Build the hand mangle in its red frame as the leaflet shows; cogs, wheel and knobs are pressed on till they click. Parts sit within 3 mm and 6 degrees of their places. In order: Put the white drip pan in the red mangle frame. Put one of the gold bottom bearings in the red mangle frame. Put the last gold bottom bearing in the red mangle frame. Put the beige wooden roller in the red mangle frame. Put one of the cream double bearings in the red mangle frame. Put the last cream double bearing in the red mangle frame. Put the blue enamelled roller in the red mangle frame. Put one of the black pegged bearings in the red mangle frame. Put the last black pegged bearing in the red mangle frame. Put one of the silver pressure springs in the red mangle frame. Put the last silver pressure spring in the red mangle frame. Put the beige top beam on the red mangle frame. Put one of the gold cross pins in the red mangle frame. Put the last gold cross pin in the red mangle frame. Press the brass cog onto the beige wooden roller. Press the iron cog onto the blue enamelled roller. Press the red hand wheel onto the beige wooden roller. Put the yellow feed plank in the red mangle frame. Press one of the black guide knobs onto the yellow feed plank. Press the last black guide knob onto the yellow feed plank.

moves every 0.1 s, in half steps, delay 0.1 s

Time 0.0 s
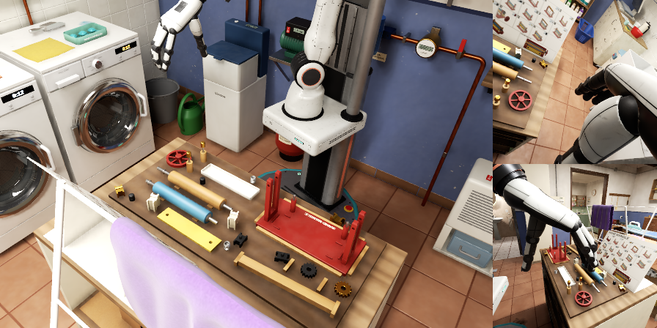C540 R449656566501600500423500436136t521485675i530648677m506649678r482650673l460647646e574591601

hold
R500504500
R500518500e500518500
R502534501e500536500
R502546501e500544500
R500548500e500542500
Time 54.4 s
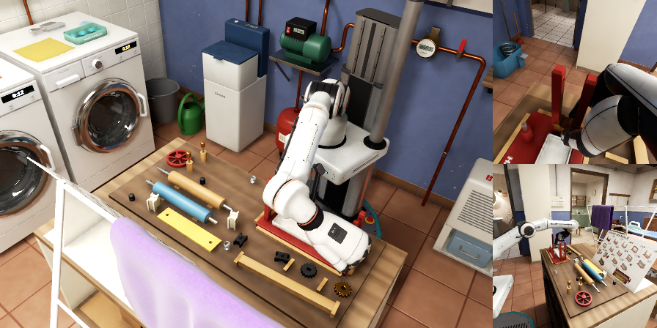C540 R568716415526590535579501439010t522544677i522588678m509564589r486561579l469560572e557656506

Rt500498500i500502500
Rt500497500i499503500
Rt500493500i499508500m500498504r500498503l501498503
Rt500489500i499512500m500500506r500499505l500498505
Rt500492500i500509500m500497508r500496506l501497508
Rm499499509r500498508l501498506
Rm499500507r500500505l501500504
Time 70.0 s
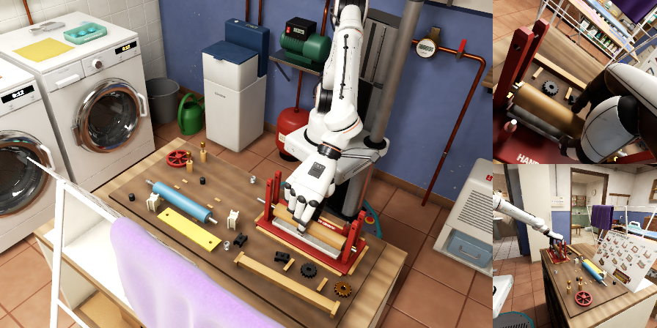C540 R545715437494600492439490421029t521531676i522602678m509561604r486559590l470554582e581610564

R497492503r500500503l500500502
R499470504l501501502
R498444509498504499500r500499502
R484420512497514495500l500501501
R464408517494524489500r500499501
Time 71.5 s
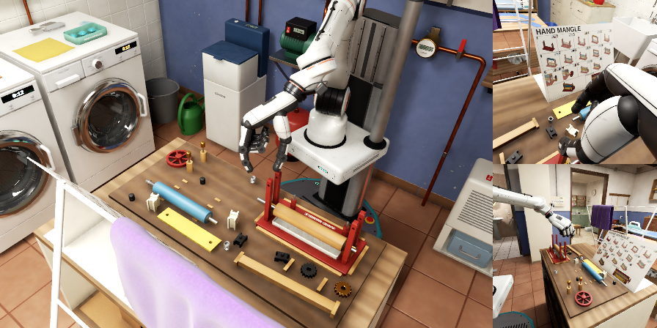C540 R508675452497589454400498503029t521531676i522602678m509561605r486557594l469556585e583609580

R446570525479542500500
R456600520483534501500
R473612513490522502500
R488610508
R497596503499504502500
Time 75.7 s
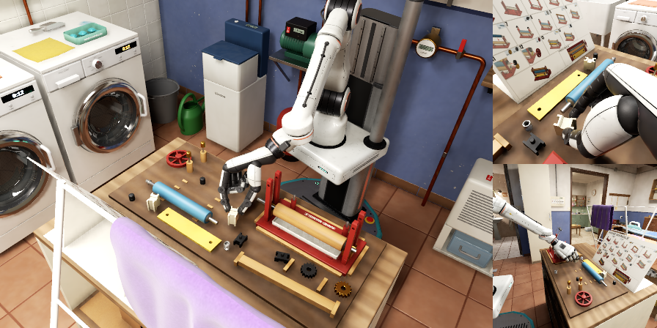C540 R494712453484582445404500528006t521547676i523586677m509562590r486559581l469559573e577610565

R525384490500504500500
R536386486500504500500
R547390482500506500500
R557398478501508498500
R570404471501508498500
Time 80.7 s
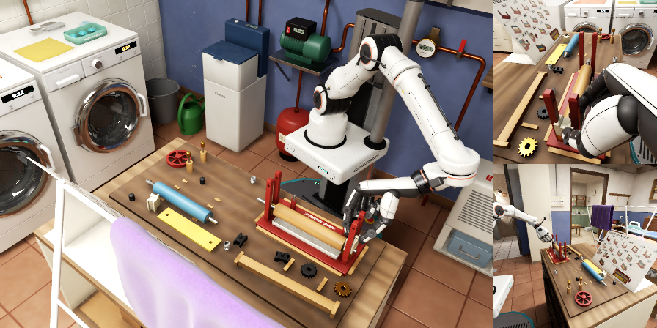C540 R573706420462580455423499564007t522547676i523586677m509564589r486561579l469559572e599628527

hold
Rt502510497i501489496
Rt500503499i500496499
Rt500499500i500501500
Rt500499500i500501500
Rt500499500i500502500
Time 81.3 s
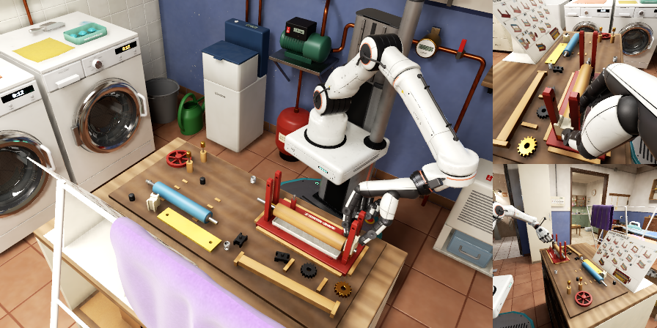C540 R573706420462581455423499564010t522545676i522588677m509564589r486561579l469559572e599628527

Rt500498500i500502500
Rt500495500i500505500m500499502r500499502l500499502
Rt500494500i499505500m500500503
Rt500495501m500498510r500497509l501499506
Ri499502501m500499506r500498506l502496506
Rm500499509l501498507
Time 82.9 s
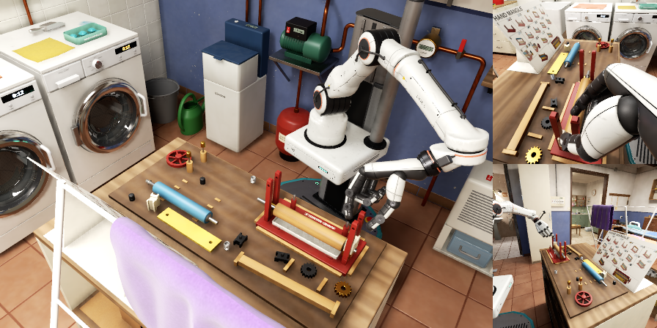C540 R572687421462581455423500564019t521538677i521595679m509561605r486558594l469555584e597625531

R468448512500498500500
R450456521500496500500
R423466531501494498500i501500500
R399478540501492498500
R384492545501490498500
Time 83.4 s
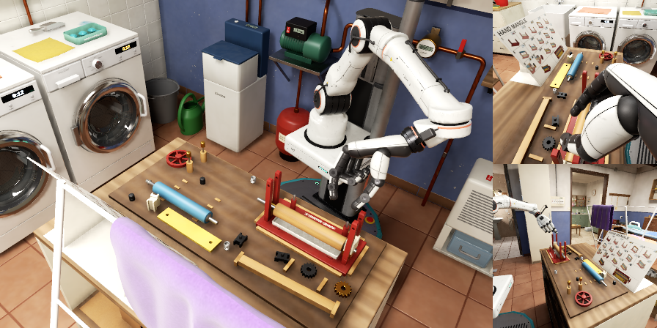C540 R555677427466582454420500560019t521538677i522595679m509562605r486558594l469555584e590618542

R383502547503490500500
R381512548504492498500
R383518549504492498500
R381522548503492500500
R380524550503492500500i499500500
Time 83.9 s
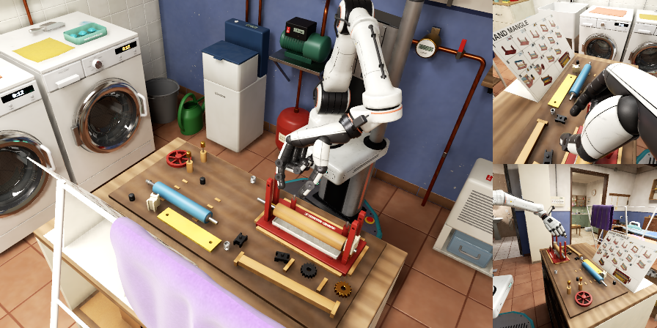C540 R524681439472584453414501552019t521538677i523595679m509562606r486558594l469555584e582612557

R384526548503492500500
R384530548503492500500
R384532548503492500500
R384532548503492500500
R383534547504492501500
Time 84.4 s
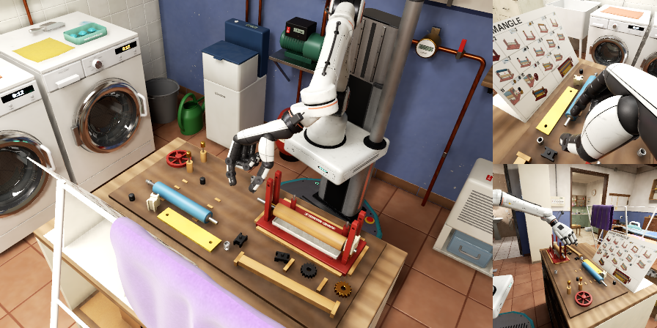C540 R493689451478586453410501544019t521538677i522596679m509562606r486558594l469555584e577611563

R386536546504492501500i500499499
R384538548502492501500
R386538546502492501500
R387538545504492501500
R387538545504492501500
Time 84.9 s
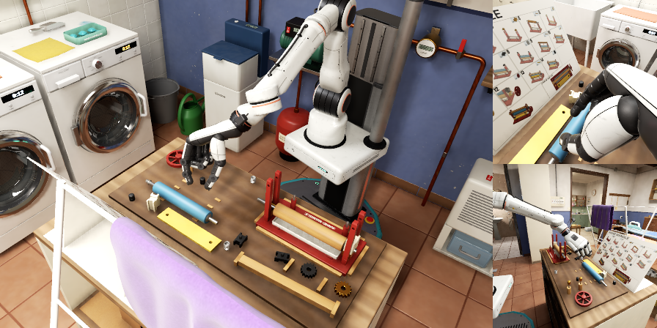C540 R462700463484588454406501535019t521538677i522594678m509562606r486558594l469555584e568612561

R390536545502492501500
R398532541502494501500
R415526534502496501500
R438518526500496503500
R467506514
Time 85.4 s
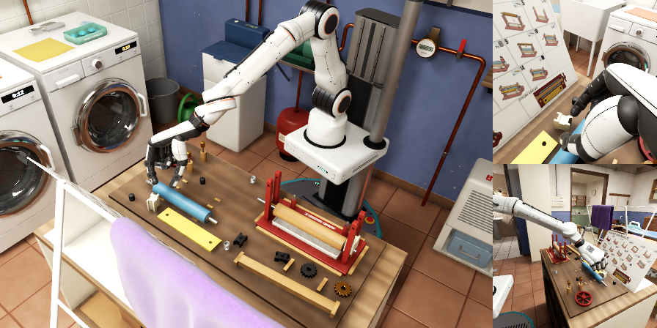C540 R438708473488588455404502528019t521538677i522594678m509562606r486558594l469555584e555617557

hold
hold
hold
R502500501m499500500
hold
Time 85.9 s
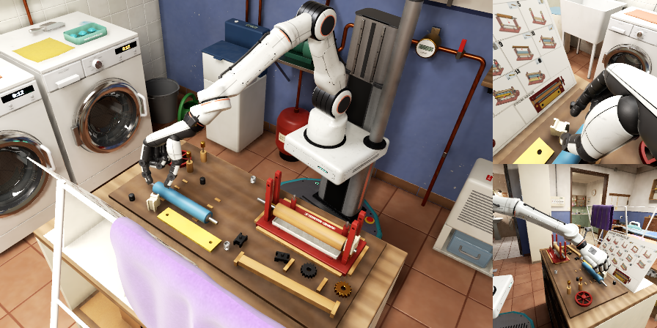C540 R437708473487588455404501529019t521538677i522594678m508562606r486558594l469555584e554617557

R502500501
R503500500i500501500
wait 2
Rm499500500
hold
R497504500i501500500
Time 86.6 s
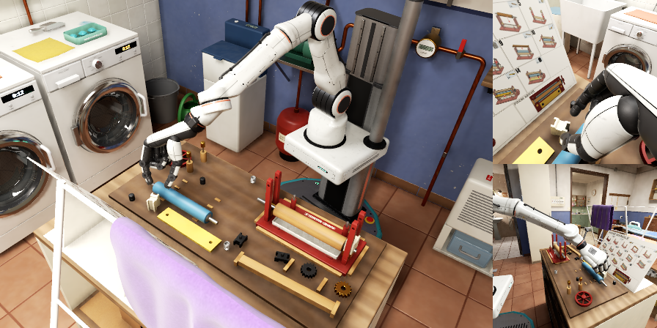C540 R437709473487588455404501529019t521538677i523595678m507562606r486558594l469555584e554617557

R488516495m499500500
R484524491
R482526490m499500500
R488522492i501501501
R494522498m499500500
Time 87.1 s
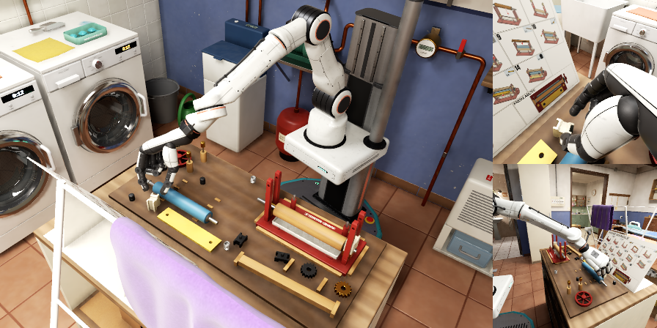C540 R433715470487588455404501529019t521538677i525595678m506562606r486558594l469555584e550620553

R500522500i501500500
R502522501
R502516501m499500500
hold
hold
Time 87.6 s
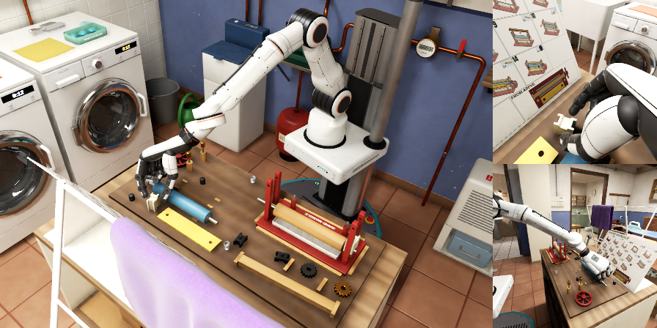C540 R433720470487588455404501529019t521538677i526595678m505562606r486558594l469555584e548621552

Ri500501500
Rm499500500
hold
Ri501500500
hold
R500496503m499500500
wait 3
Ri506500500m498499491r500498493l501499494
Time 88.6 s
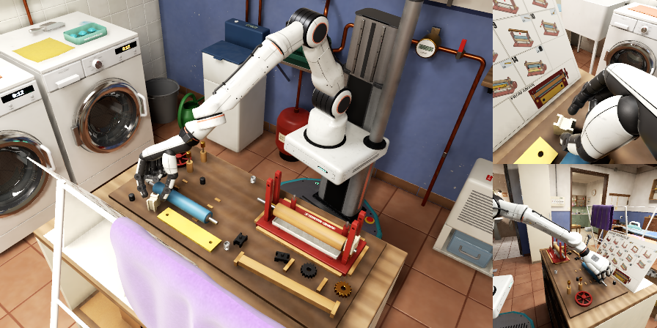C540 R433720470487588455404501529019t521538677i528595678m504562606r486558594l469555584e548621552

Ri505500500m499499491
Rm500498492r500498494l501499495
Ri499500500m501497493r500498495l501499498
Rm501497494
Rm502498496
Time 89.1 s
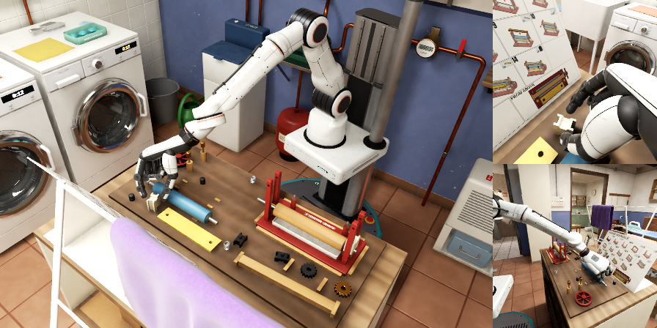C540 R433720470487588455404501529017t521538677i532595678m504559593r486554584l470554577e548621552

Ri499500500m502499498
Rm502499499
Ri499500500
Rm501500500
Ri499500500m501500500
Rm501500500
Ri493503500m502505515r500503510l500502508
Ri491501500
Ri493503500
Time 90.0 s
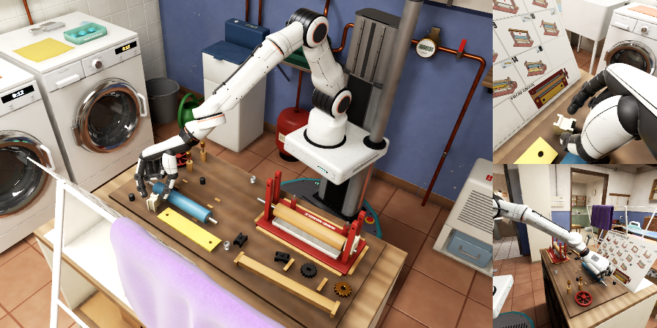C540 R433720470487588455404501529019t521538677i526597678m509559600r486555590l470554582e548621552

Rt500505499i498497499m500501501r500501501l501501500
Rt500499500i500498500m500500501r500501500l501500500
Rt500499500i500498500
Rm500500501
Rt500502500i500498500
Rt500508500i500492500
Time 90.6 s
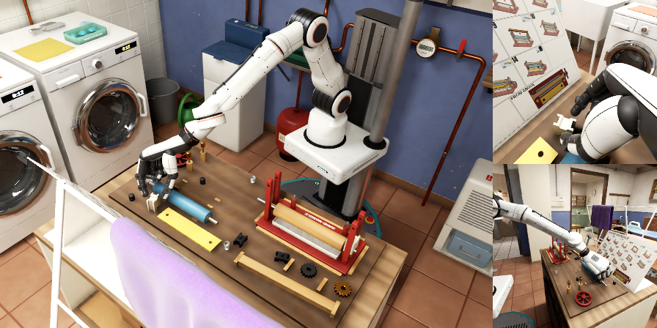C540 R433720470487588455404501529019t521539677i522596678m509562606r486557593l470555585e548621552

Rt500511500i500488500
Rt500504499i500496499m500500499l500500499
Rt500499500i500499500m499500500l499500500
Rt501506498i501493498m500500499r500500499l500500499
Rt501513497i502486497m500499495r500500496l501501496
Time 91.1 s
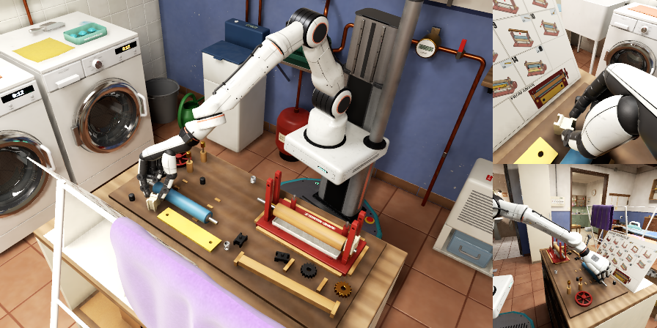C540 R433720470487588455404501529008t521545676i522587678m509562605r486557593l469555584e548621552

Rt502517495i503483495
Rm500500495r500500496l501501496
Rt501517495i502484495m500500495r499500496l501501497
Rr499500496l501501497
Rm500500496r500501496l500501497
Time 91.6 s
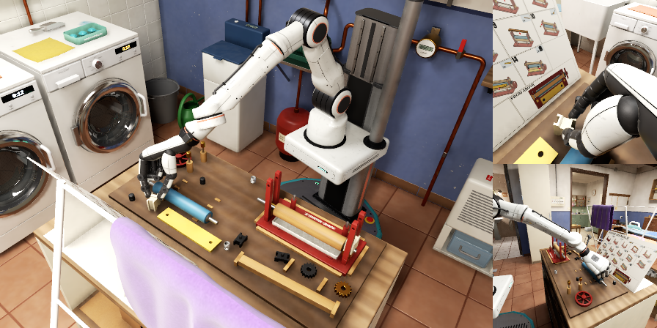C540 R433720470487588455404501529005t521547676i522585678m509561597r486557586l470557578e548621552

Rt502517495m500500496r500501496l500500497
R502494501m500500496r500501496l500501497
R504472501m500500496r500501497l500501497
R508446499
R527424497500502500500m500501497r499502498l500501498
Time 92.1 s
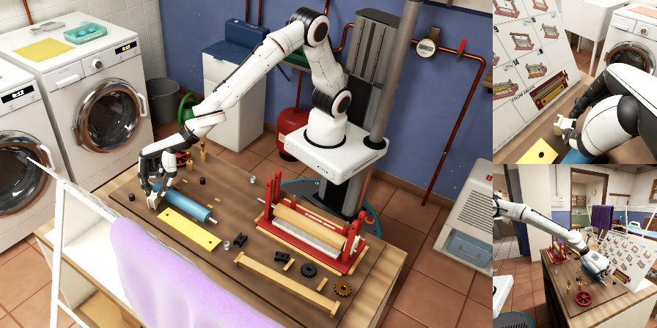C540 R434714470487588455404500529006t521547676i522585678m509562591r486559581l469559573e550620554

R549416495503506500500
R572412493503508500500m500502498r499502499
R589416489500510500500
R601422487500510500500
R607432487501510498500
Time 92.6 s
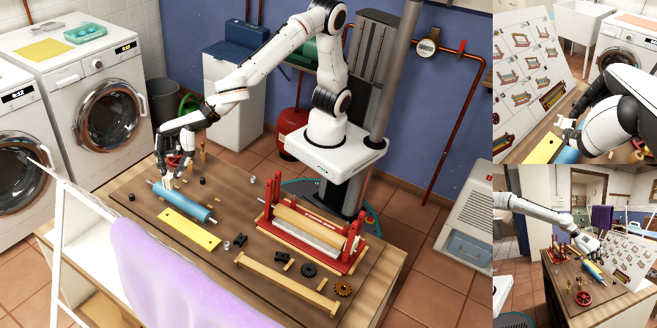C540 R453692468482588456407499536007t521547676i522585678m509564589r485561580l469560572e566613561

R612436486500512497500
R612442486501512496500
R615446486501512496500
R619448484501512498500
R619454484501512498500
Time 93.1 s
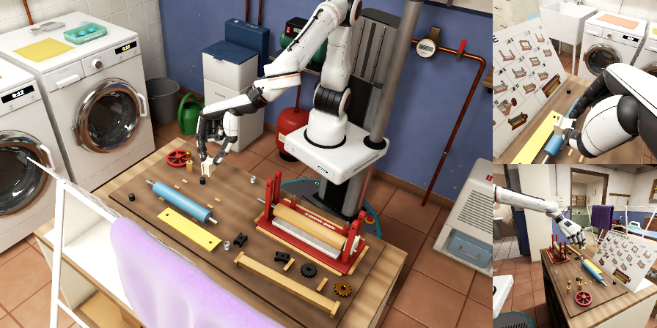C540 R483676464476588458412499548007t521547676i522585678m509564589r485561580l469560572e578610569

R621460486501514496500
R622468484501514496500
R619474484500512497500
R604490487500510497500
R587504488501508496500
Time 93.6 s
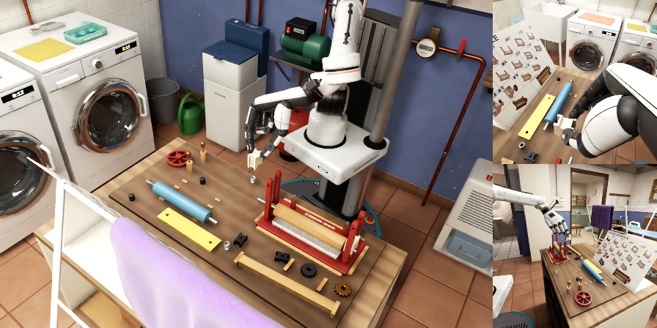C540 R514668460471588461419499558007t521547676i522585678m510564589r485561580l469560572e582609570

R558524492503506497500
R531534498501504498500
R513526501
hold
hold
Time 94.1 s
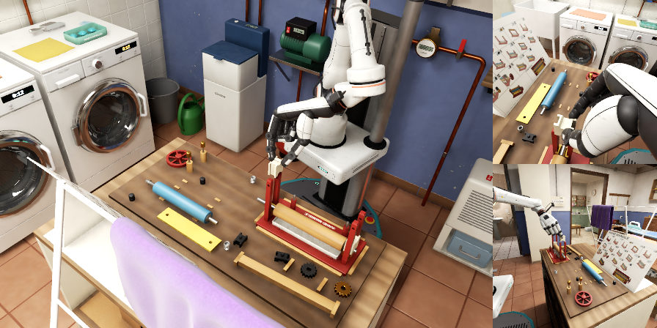C540 R523673458470588463421499561007t521547676i522585678m509564589r485561580l469560572e582610568

hold
hold
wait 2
R499502502497502503500
R499508502495506506500
R500508503
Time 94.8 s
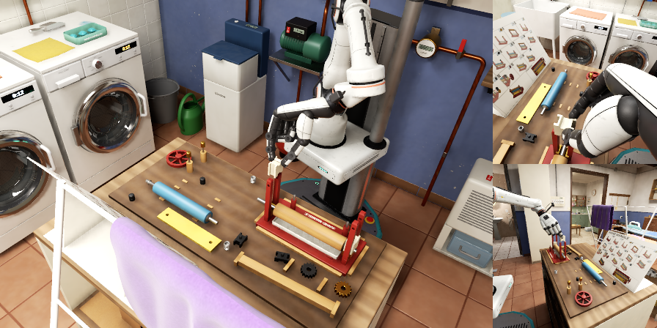C540 R523674458468587462422499563007t521547676i522585678m509564589r485561580l469560572e582610568

R500506503
hold
hold
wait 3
R499506504499500502500
R499514504
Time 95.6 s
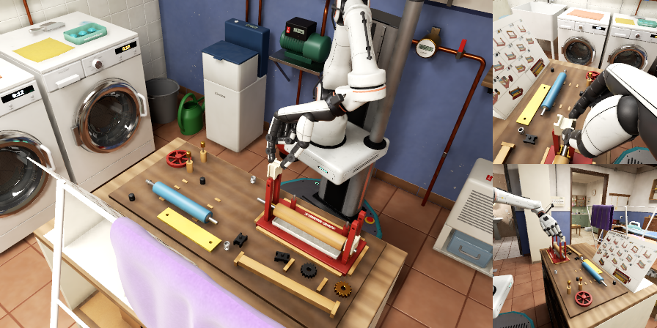C540 R523675458467587462422499563007t521547676i522585678m509564589r485561580l469560572e582610567

R499522502
R499530502
R500536503
R500538503
R500540503
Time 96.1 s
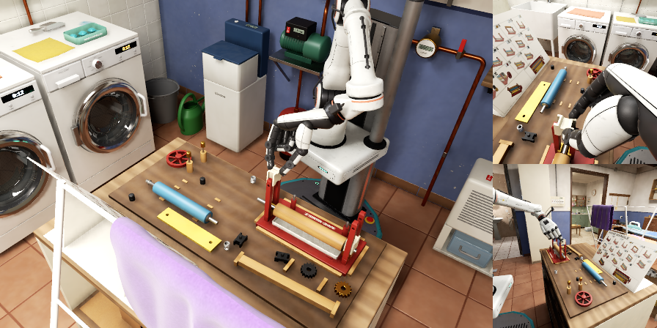C540 R523683458467586462423498563007t521547676i522585678m509564589r485561580l469560572e582610566

R500546503
R500556503
R499562504
R499560504
R500550503
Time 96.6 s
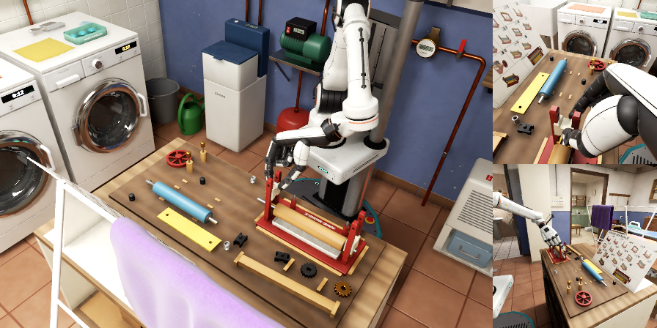C540 R523698458467586462423498563007t521547676i522585678m509564589r485561580l469560572e582611562

R500536503
R500524503
R500510503
hold
hold
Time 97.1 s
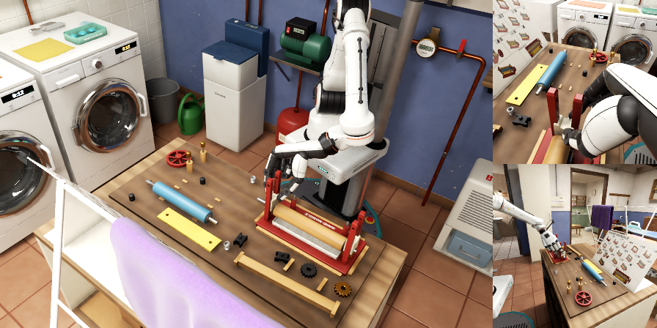C540 R523706458467586462422498563007t521547676i522585678m509564589r485561580l469560572e582611560

Rt501508498i501492498
Rt500501500i500499500
Rt500499500i500501500
Rt500499500i500501500
Rt500498500i500502500
Rt500497500i499502500
Rt500491500i499509499m500498506r500499502l501498504
Rt500487500i499513499m500499506r500497509l500498504
Rt501490500i500511500m499499511r500499507l501497508
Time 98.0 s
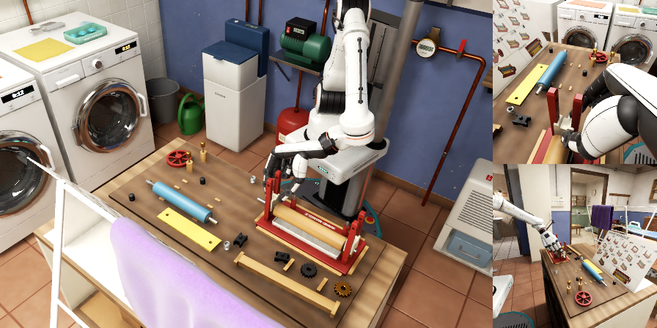C540 R523706458467586462422498563018t521538676i521594678m510563592r486560582l469558574e582611560

Rm499500507r500499503l500499505
Rm500501505r500500503l501500504
Rm500500503l501500502
Rm500500503r500500503l501500502
Rm500500503r500500503l500500502
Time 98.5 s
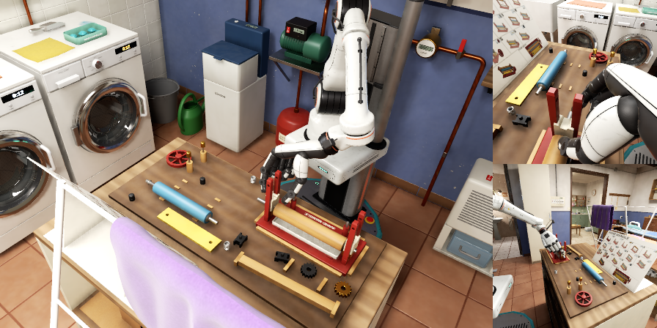C540 R523706458467586462422498563030t522531676i521602678m509562602r486558590l469556582e582611560

Rm500500503r500500503l500500502
Rr500499502
R499482502r500499502l501499501
R499454502l501499501
R497428503
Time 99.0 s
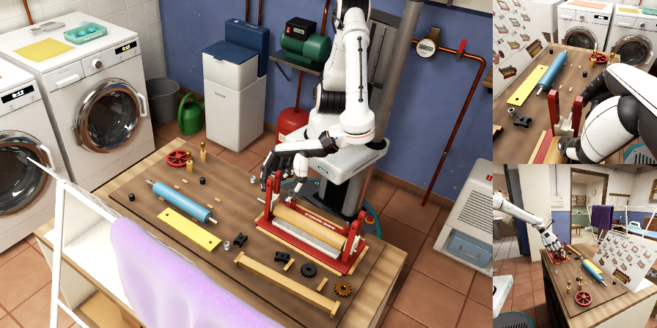C540 R523701458467586462422498563030t522531676i522602678m509562605r486557594l470555584e582611561

R497410503
R490408505500496500500
R478414504503488500500
R457432507508476497500
R434450509512462495500
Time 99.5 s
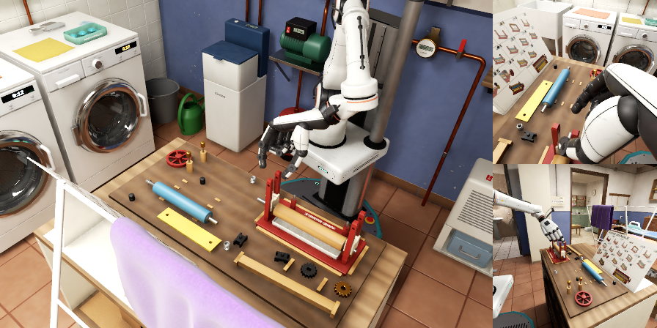C540 R518679459472588461417498555030t522531676i522602678m509562605r486557594l470555585e582609570

R419474511515452495500
R414494513515448497500
R412512513516446500500
R413526512516446503500
R413536512516446503500
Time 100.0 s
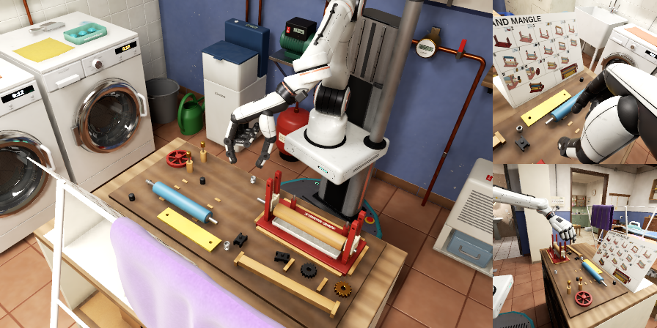C540 R497679462494595468400496509030t522531676i522602678m509562605r486557594l470555585e581609575

R414542510515448505500
R417546510515450507500
R424548511512454510500
R430548511509456511500
R436548510508460509500
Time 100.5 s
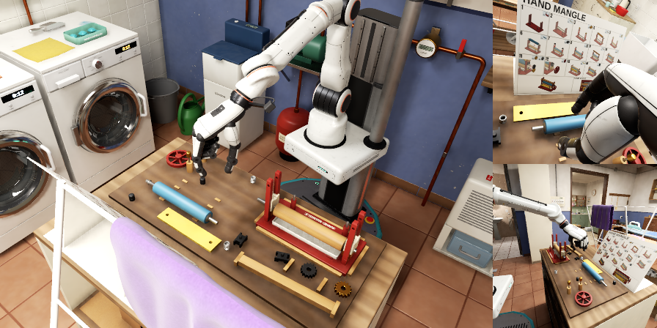C540 R476692464501598482408494462030t522531676i522602678m509562605r486557594l470555585e573610568

R438548510508462509500
R441548510508462509500
R444548510506464511500
R444550510505466512500
R448550511504468511500
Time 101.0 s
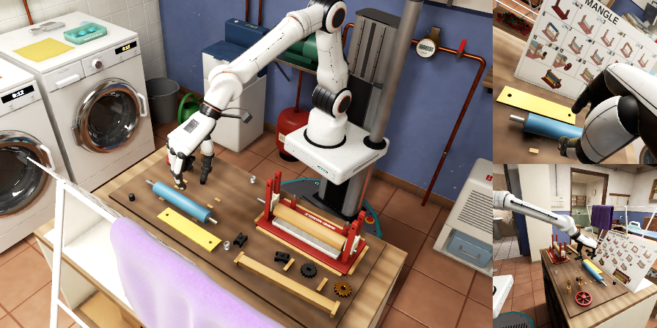C540 R460705467498600491427492432030t522531676i522602678m509562605r486557594l470555585e560614561

R455546509502470510500
R468534507502480507500
R486516504500492503500
hold
hold
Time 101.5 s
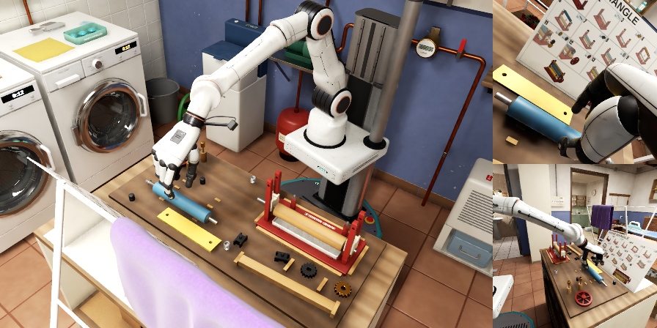C540 R453712468495600492439491421030t522531676i522602678m509562605r486557594l470555585e553617559

hold
hold
hold
R503500500
hold
hold
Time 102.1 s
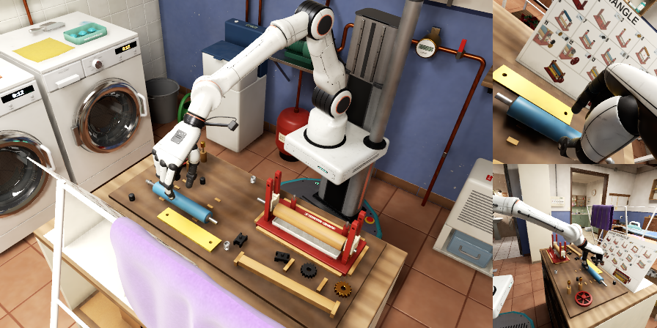C540 R453712468495600492439490421030t522531676i522602678m509562605r486557594l470555585e553617559

hold
R500510503
R500524503499500502500
R500534503
R500534503
R503534503
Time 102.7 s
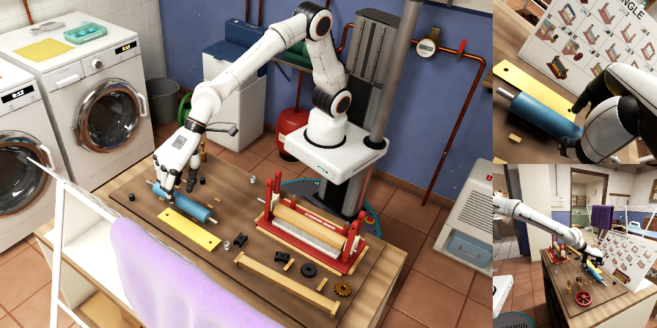C540 R453719468494599492439490421030t522531676i522602678m509562605r486557594l470555585e551618557

R502528501
R502516501
hold
hold
hold
hold
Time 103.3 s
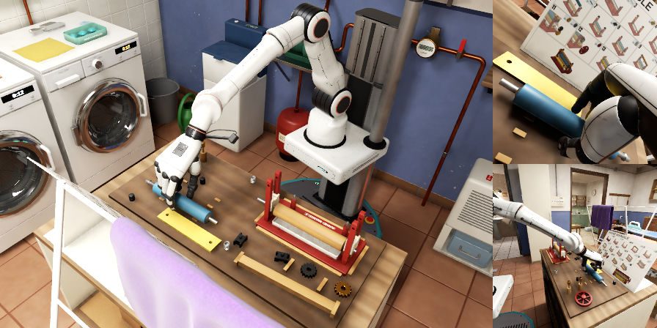C540 R453723468494599491439490421030t522531676i522602678m509562605r486557594l470555585e550619557

Rt500502500i500497500
Rt500508500i500495500
Rt500510500i500495500
Rt500504500i500495500
Rt500499500i500494500
Rt500502499i500497499
Rt501510498i501490497m500500497r500500497l500501497
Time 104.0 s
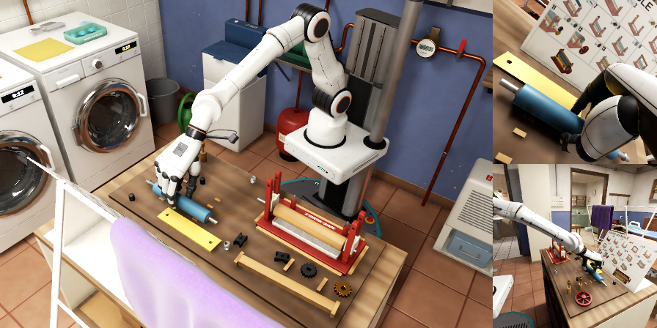C540 R453723468494599491439490421021t522537677i522596679m509562605r486557594l470555585e550619557

Rt501518496i502484495m500499495r500500496l501500496
Rt501519495i502482495m500500495r500500496l501501496
Rt501519495i502482495m500500495r500500496l501501496
Rm500500496r500500496
Rm500500496r500501496l501501497
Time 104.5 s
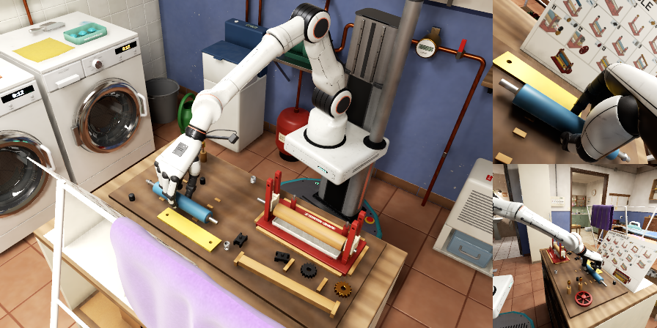C540 R453723468494599491439490421017t522539676i522594677m509562598r486557588l470557579e550619557

Rm500500496r500501496l500501497
Rm500500496r500501496l500501497
Rm500500496r500501496l500501497
hold
R500496503m500501497r499502498l500501498
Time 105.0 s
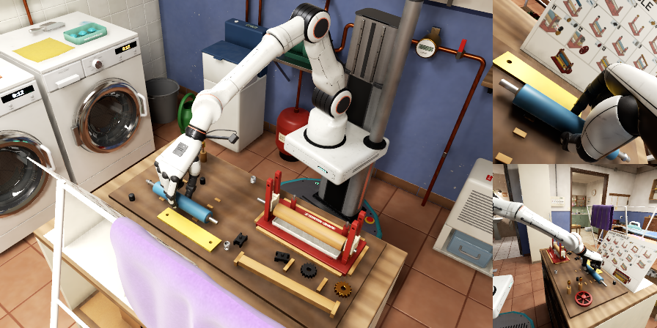C540 R453723468494599491439490421017t521539676i521594677m509562592r486558582l469558574e550619557

hold
hold
R502470501m500501499r500502498
R503442500
R517422496
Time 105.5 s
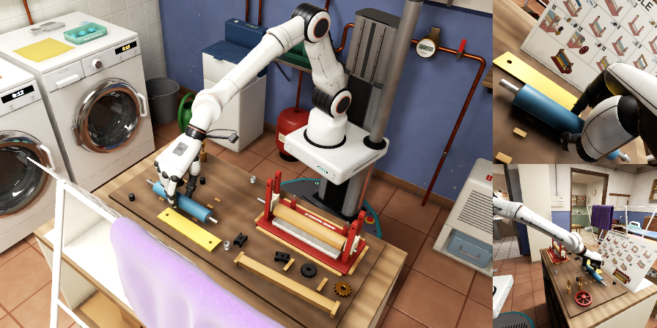C540 R453720468494599491439490421018t521539676i521594677m509564589r486561580l469559572e552618558

R535418490
R561416481
R580418474
R596422469
R600428467
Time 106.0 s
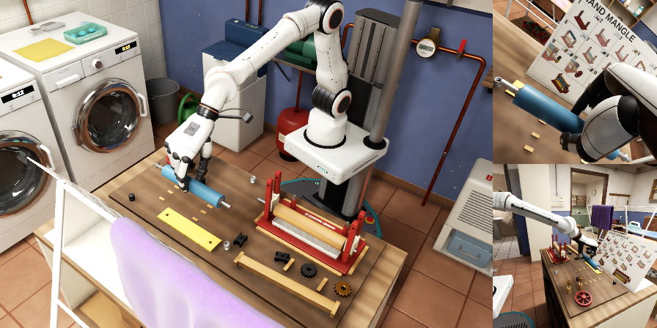C540 R468699463493599491439489422018t521539676i521594677m509564589r486561579l469559572e566612564

R603434467
R607434465
R608438467
R611442464
R611448464
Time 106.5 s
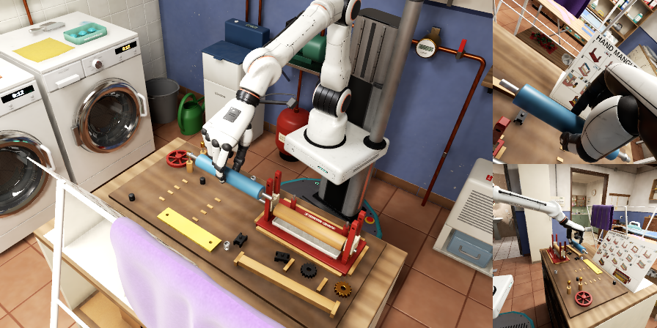C540 R496683454493599491439489422018t521539676i521594677m509564589r486561579l469559572e578609572

R612450465
R616454463
R616460463
R615472462
R608484464
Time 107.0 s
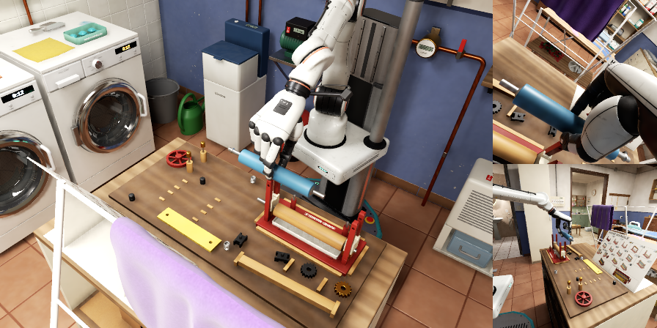C540 R526672443493599491439489422018t521539676i521594677m509564589r486561579l469559572e582609575

R589502471
R568520480
R540534490
R521540497
R508526499
